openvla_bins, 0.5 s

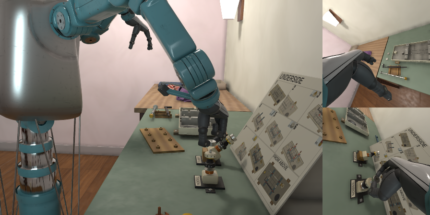R 127 98 722, -2 98 19, 70 -12 70, 9, tips 18 30 106, 18 63 108, 6 45 63. L -94 -279 1331, -2 98 19, -72 12 -69, 96, tips 15 12 123, 21 -106 124, 4 -106 125. Base. Camera 332, 2 -98 -19

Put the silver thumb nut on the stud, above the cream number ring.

128 137 130 128 128 128 0 128 128 128 128 128 128 128 128 128 128 128 128 128 128 128 255 128 128 128 128 128 128 128 128 128 128 128 128
